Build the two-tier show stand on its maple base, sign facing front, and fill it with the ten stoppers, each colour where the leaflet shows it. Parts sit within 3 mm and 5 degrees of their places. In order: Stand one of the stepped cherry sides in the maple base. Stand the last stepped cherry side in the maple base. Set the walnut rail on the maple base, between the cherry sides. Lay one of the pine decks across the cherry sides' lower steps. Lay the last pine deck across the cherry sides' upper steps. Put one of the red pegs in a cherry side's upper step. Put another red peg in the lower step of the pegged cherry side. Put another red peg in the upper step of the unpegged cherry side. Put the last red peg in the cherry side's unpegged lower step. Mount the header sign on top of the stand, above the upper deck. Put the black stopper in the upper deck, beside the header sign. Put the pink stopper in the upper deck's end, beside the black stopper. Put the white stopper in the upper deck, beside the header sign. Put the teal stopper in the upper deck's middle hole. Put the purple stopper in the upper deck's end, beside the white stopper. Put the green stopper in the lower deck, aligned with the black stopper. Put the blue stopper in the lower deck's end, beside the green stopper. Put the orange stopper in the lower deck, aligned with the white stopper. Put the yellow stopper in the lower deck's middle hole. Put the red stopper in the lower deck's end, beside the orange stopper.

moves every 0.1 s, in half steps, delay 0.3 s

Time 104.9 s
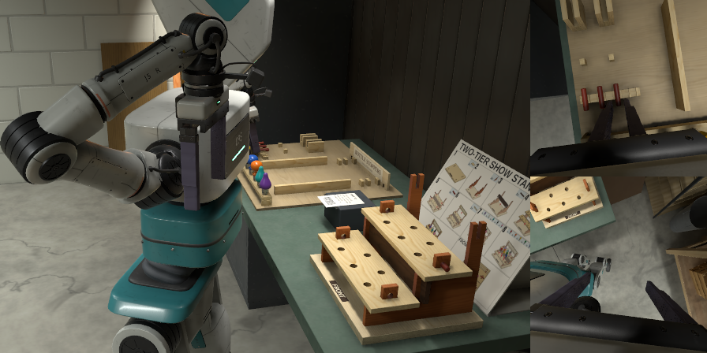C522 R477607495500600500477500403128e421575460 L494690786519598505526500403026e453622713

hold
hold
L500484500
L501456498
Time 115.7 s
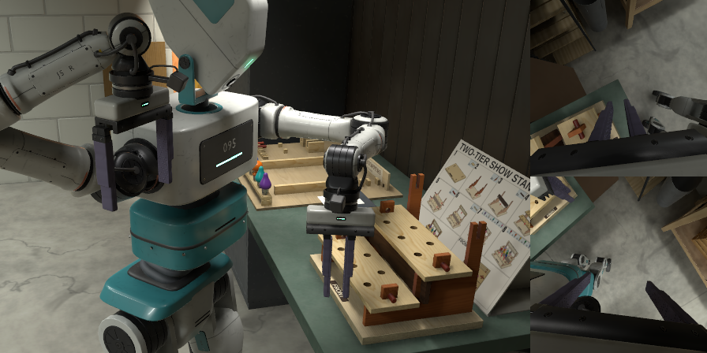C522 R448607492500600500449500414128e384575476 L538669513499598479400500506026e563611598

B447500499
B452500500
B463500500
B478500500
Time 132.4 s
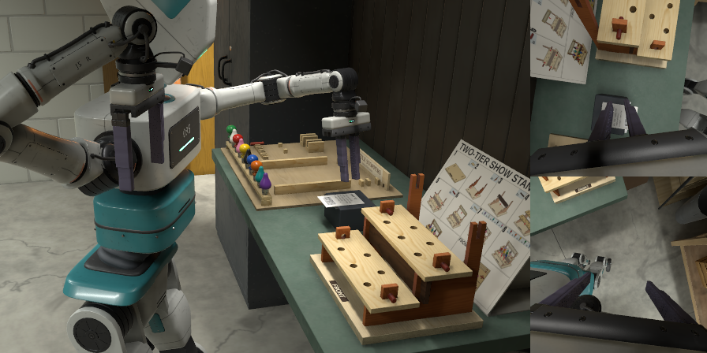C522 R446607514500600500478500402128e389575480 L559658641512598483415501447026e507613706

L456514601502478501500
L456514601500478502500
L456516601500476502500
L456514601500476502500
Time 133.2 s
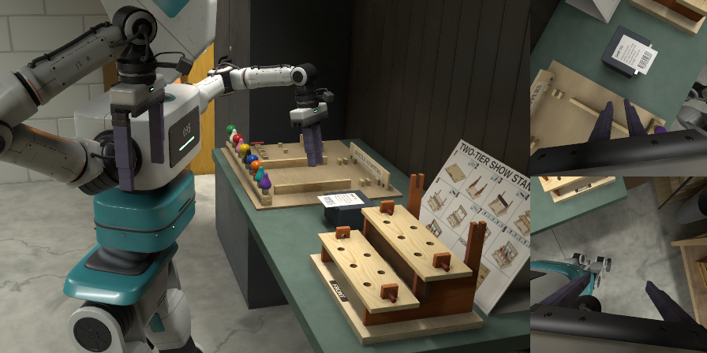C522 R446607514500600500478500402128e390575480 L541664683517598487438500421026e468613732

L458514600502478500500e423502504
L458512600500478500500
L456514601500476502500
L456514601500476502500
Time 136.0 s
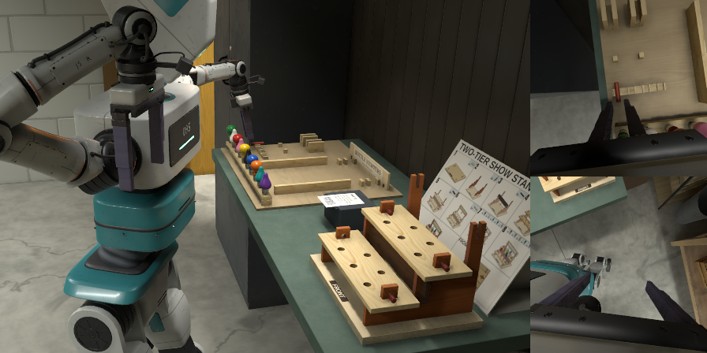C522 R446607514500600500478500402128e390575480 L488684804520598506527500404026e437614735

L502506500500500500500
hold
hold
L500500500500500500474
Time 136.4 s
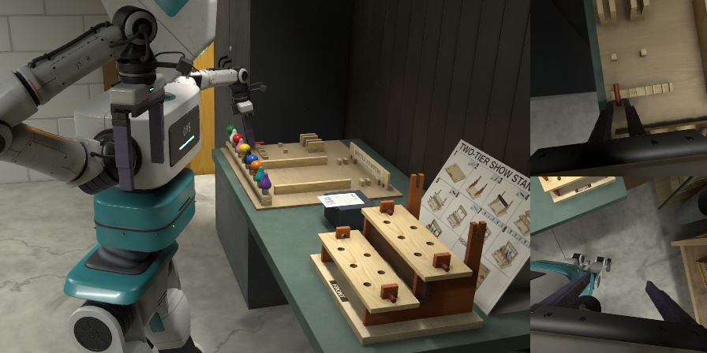C522 R446607514500600500478500402128e390575480 L490690804519598505526500403026e440616735

hold
hold
hold
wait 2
L500494500
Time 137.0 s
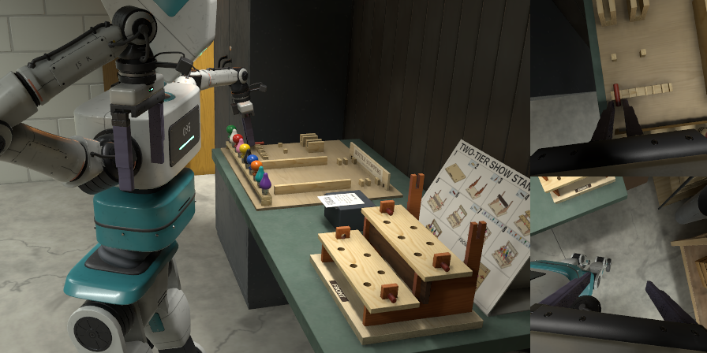C522 R446607514500600500478500402128e390575480 L490690804519598505526500403020e440616735

L500470500
L503446493500502500500
L508440465500508500500
L518446436500514500500
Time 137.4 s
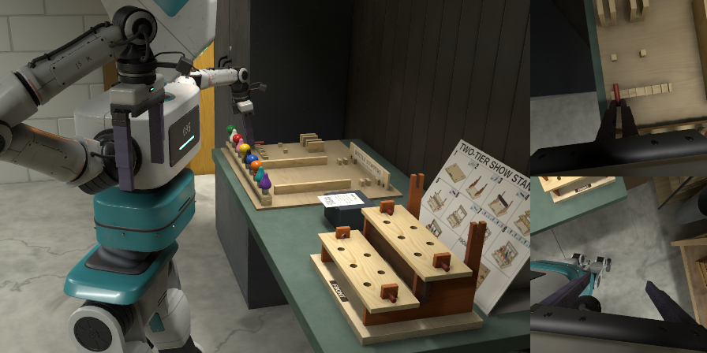C522 R446607514500600500478500402128e390575480 L490689804519598505526500403011e439616735

L525466414500520500500
L529486399498524500500e450502489
L532496394498524500500
L530500394498524499500
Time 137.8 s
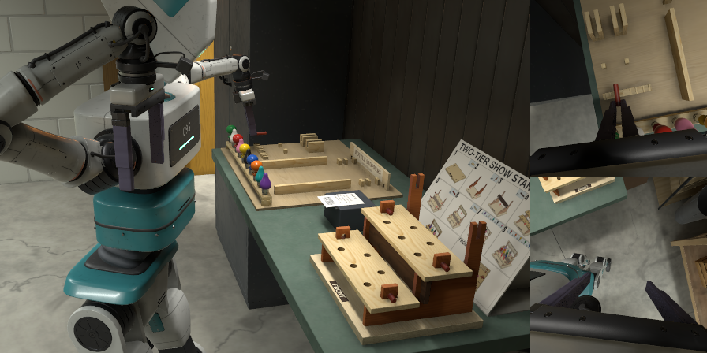C522 R446607514500600500478500402128e390575480 L492677794520598505519501402011e432612734

L530500392498524499500
L530498392498524500500
L530498394498524500500
L532498394496524501500
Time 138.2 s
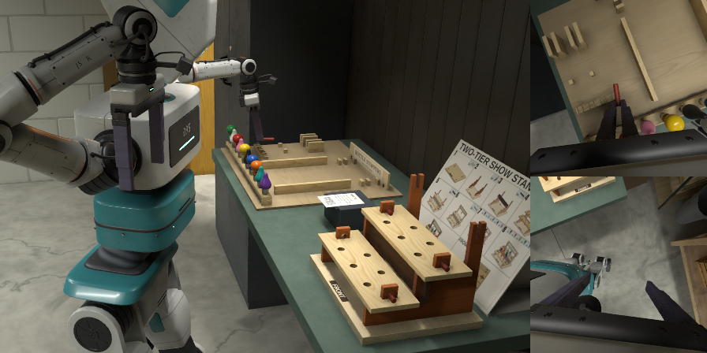C522 R446607514500600500478500402128e390575480 L499675771520598502501502400011e422611732

L532498392496526499500e507506503
L530498392498526499500e511506504
L530498394500524500500e522504507
L530498394498524500500
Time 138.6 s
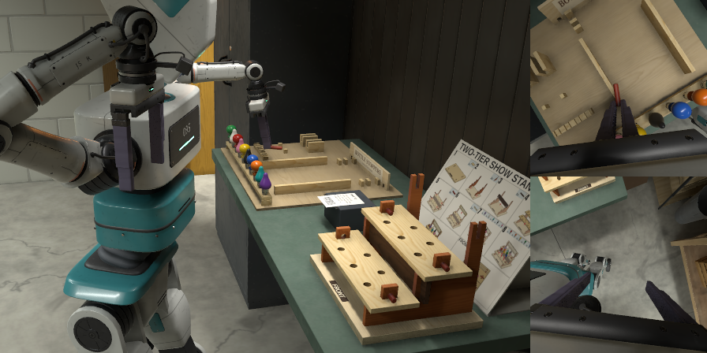C522 R446607514500600500478500402128e390575480 L506675748520598498482502402011e419610731

L530498394498524500500
L529498397500524500500
L529498397500524498500
L531496396498524499500e560508510
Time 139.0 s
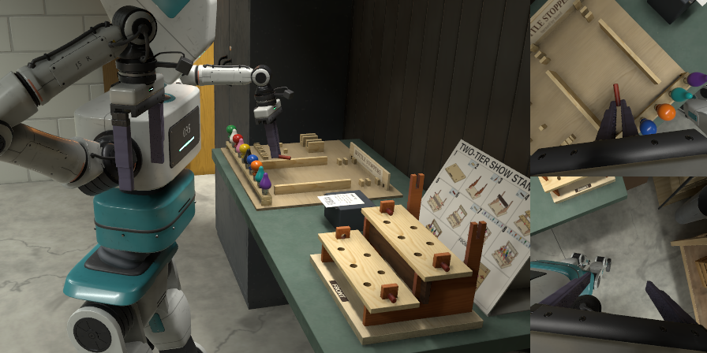C522 R446607514500600500478500402128e389575480 L513674725519598495464502407011e424611732

L529496397498524500500e570512510
L529498397500522500500
L531498396500522498500
L529496397498524499500
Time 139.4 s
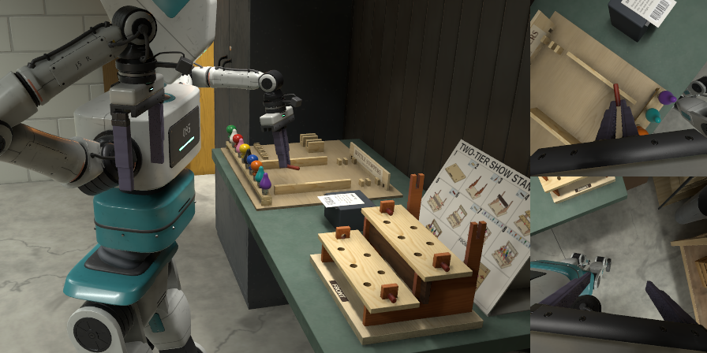C522 R446607514500600500478500402128e389575480 L519673701518598491448502415011e435611735

L529496397498524500500
L529498397500524500500
L529498397500524498500
L529496397500524498500
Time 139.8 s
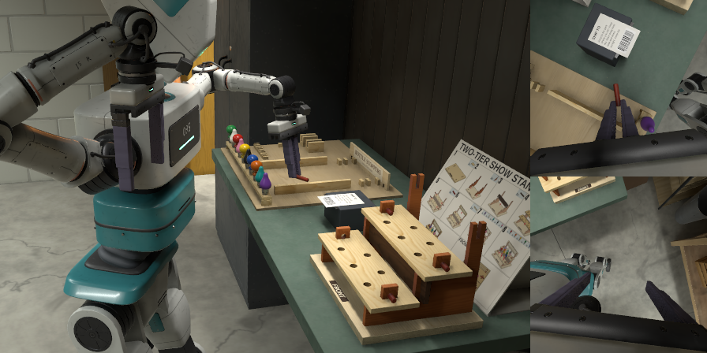C522 R446607514500600500478500402128e390575480 L526673678517598488433502426011e455612735

L529496397500524498500
L529498397498524500500
L529498397498524500500
L529498397500524498500e584500431
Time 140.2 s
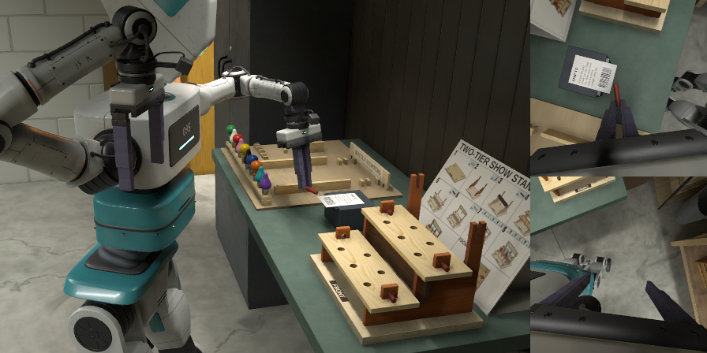C522 R446607514500600500478500402128e390575480 L533672655515598486421503439011e479614728

L531498396499522496500
L531496396500522498500
L529496397498524499500
L528500401498524499500
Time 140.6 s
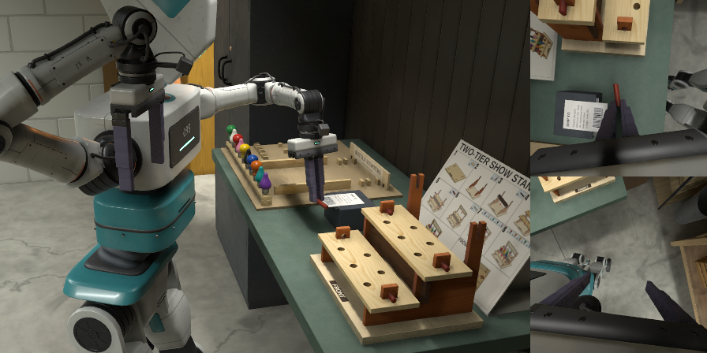C522 R446607514500600500478500402128e389575480 L539672632511598484411503455011e500616713

L522510419500518498500
L515518443500512498500
L510512471498506499500
L504504493498502499500
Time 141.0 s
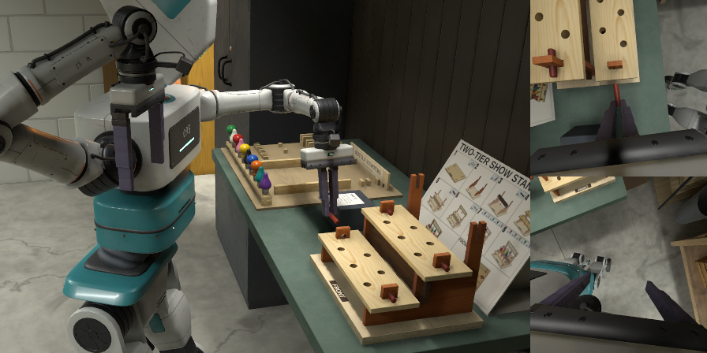C522 R446607514500600500478500402128e389575480 L546672610508598482404503471011e514616694

hold
hold
hold
L500504498499500504500
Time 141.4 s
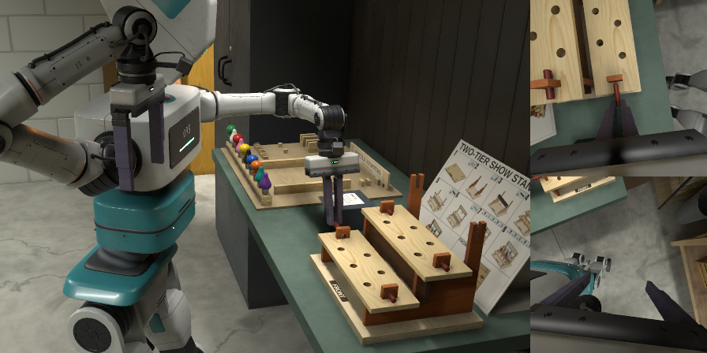C522 R446607514500600500478500402128e389575480 L547674604509598481403504475011e517617687

L501506494497500507500
L502504491499500504500
L502500491
L502500491
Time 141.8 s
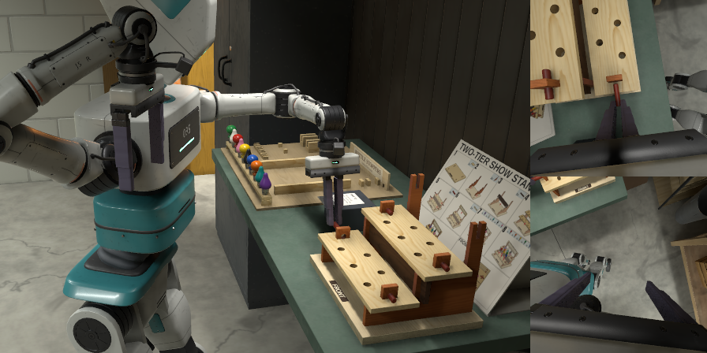C522 R446607514500600500478500402128e389575480 L547674604507598480403501476011e517618687

L502500491
L502500491
L503500493
L501500496
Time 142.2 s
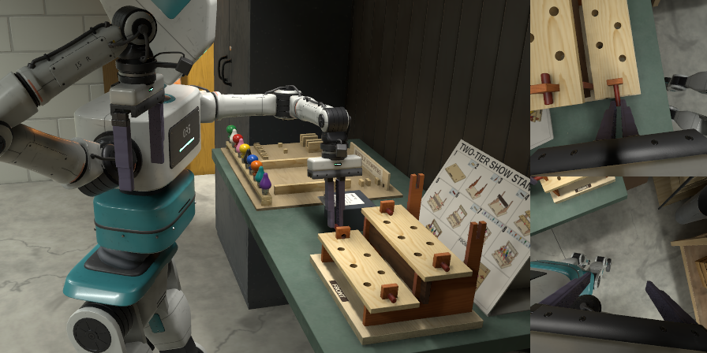C522 R446607514500600500478500402128e389575480 L548675602505598480403500476011e518618685

hold
hold
L504500489e505492486
L505500478
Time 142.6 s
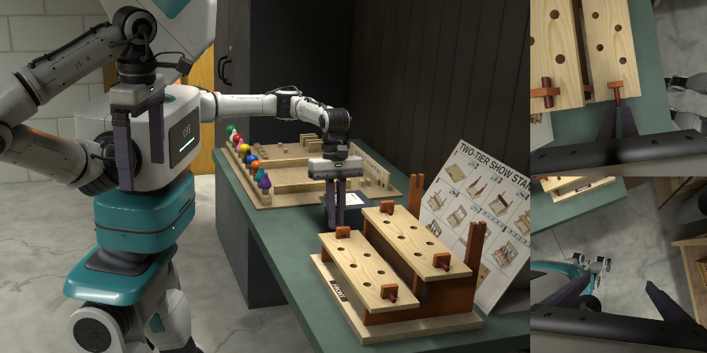C522 R446607514500600500478500402128e389575480 L548675600505598480403500476011e519618684

L506500474
L505500478
L504500489
L501500494
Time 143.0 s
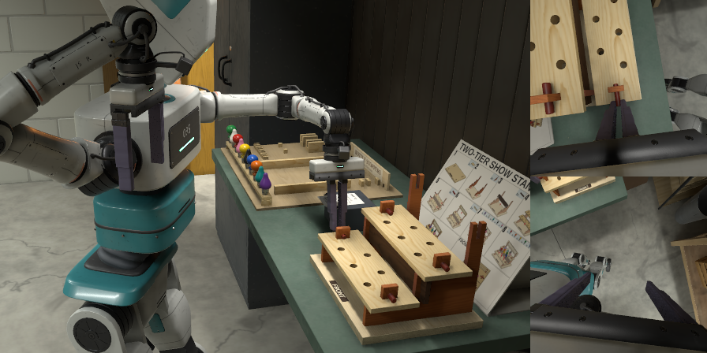C522 R446607514500600500478500402128e389575480 L549675597505598480403500476011e519617682

L501500498
hold
hold
L500500500500500500519
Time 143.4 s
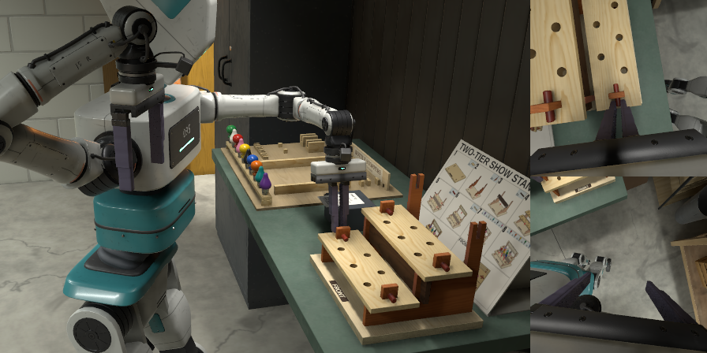C522 R446607514500600500478500402128e389575480 L549675595505598480403500476011e520617679

hold
hold
hold
L499496504
L496478519
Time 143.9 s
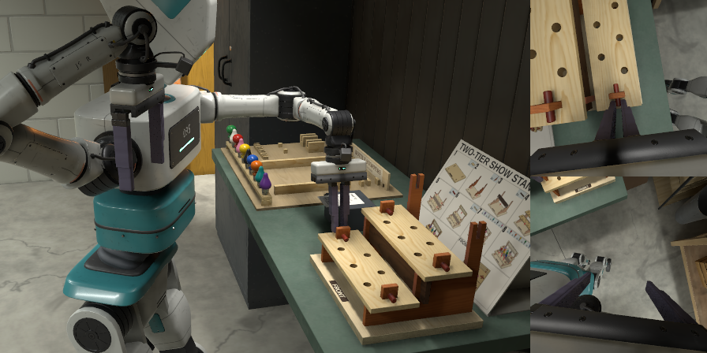C522 R446607514500600500478500402128e389575480 L550675595505598480403500476023e520617679

L493462541500498500500
L487470569502496501500
L483488594504496501500
L480498605504498501500e459496586
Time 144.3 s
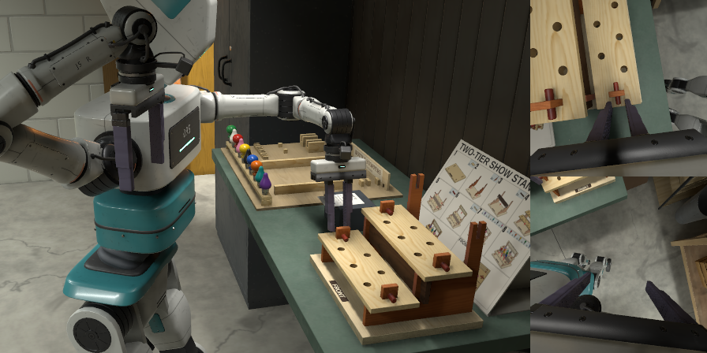C522 R446607514500600500478500402128e389575480 L549674596505598480403500476030e520616680

L480502605505496503500e452496585
L482504605505496503500e449498578
L482504605505496503500
L480504605505496503500
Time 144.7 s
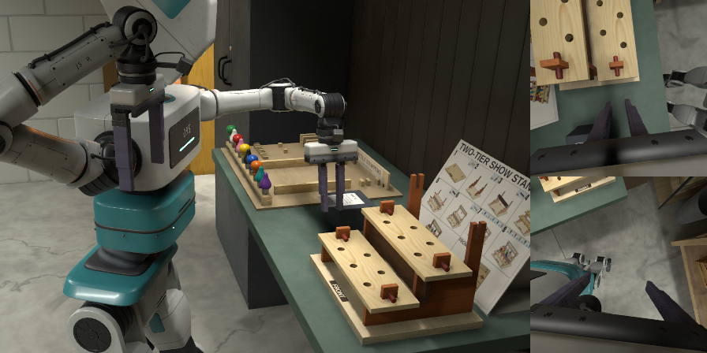C522 R446607514500600500478500402128e390575480 L546668616506598482404501473030e513615696

L480502605504496501500
L482502605504496501500
L482502605505496503500
L482502605505496503500
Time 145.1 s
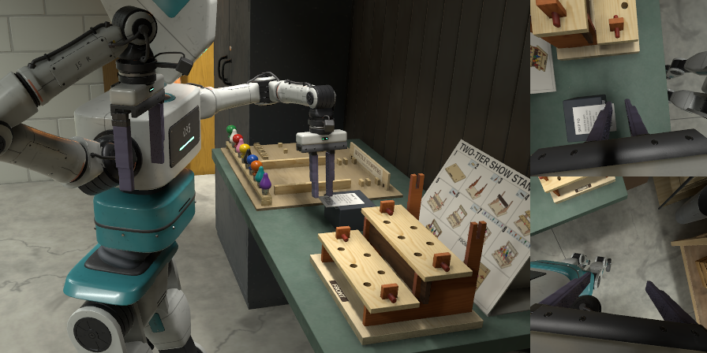C522 R446607514500600500478500402128e390575480 L541669639505599485405500470030e500615713

L482502605505496503500
L482502605
L482502605504496501500
L482502605504496501500
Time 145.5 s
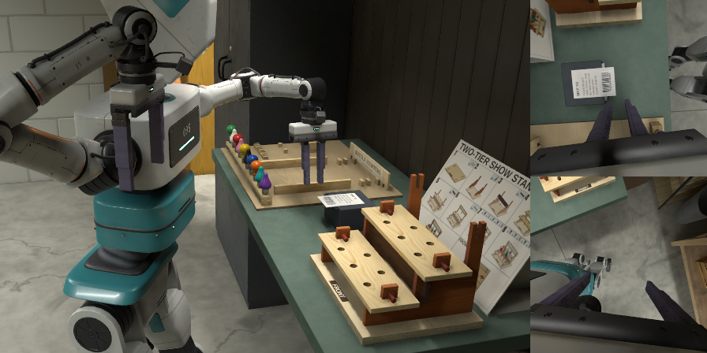C522 R446607514500600500478500402128e389575480 L537670663505599487406500467030e483615726

L482502605504496501500
L482504605505496503500
L482502605505496503500
L482502605504496501500e451500510
